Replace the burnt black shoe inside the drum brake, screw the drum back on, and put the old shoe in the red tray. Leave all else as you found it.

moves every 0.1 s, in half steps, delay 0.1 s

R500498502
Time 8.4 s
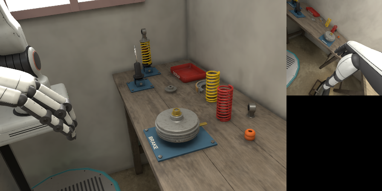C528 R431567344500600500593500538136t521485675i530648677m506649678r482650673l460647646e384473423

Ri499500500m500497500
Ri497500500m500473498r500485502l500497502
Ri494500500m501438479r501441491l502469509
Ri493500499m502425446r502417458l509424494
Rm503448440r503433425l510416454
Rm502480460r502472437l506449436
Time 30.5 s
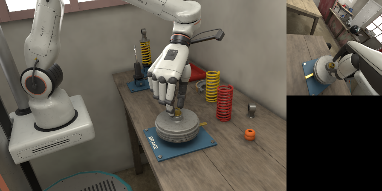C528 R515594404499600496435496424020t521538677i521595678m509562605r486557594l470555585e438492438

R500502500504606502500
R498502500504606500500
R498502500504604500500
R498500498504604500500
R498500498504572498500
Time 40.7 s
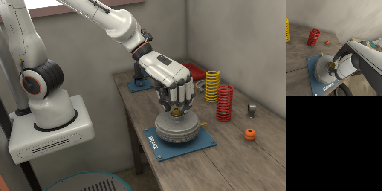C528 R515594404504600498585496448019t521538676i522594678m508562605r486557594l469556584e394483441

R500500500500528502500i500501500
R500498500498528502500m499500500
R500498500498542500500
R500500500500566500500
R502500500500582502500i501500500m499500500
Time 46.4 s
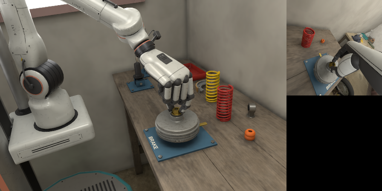C528 R515594405503600497578496437005t519550676i523588676m509564588r486560580l469560572e395483440

R498500496500472498500
R498498496500472498500
R500500496500474500500
R500500496500474500500t499514495i501490497
R500500496500474500500
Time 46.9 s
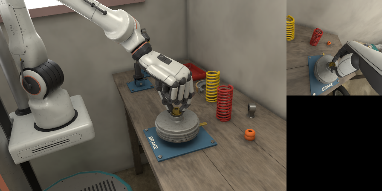C528 R515594405503600498591496459005t518550676i523588676m509564588r486560580l469560572e393483441

R500500496502474498500
R500500494502474498500
R500498494500474500500
R502498496500474500500
R502498496500474498500
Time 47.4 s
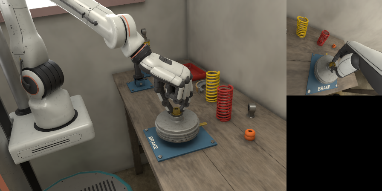C528 R515594404503600499598497482005t517550675i523588676m509564588r486560580l469560572e395483441

R502498496500474498500
R502498496500474500500
R502498496500464500500
R502498496500454498500
R504498496502450498500
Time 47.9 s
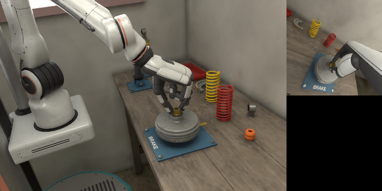C528 R515594404503600500599497512005t517550675i523588676m509564588r486560580l469560572e399483440

R504498496502446500500
R504498496502432500500
R506498496502418500500
R506498496502406500500
R506498498502396500500
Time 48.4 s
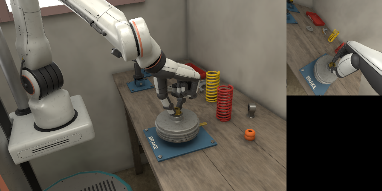C528 R515594404503600502572497569005t517549676i523587676m509564588r486560580l469560572e414485430

R506498500502392502500
R506498500502394504500
R506498502502424504500
R506498504502466504500
R504498504502492502500
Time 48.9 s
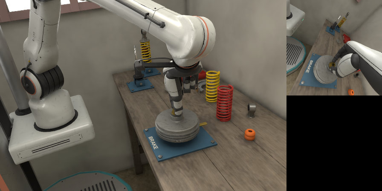C528 R515594403501600503496497600005t518549676i523587676m509564588r486560580l469560572e437495417

hold
R498498502500500500500
hold
hold
hold
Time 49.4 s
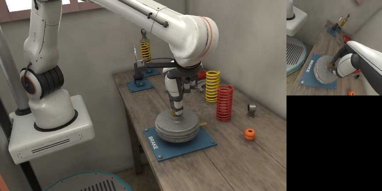C528 R515594403500600503495497600005t517549675i523587676m509564588r486560580l469560572e438495417

hold
R498498502
hold
hold
R500498502
R498498502
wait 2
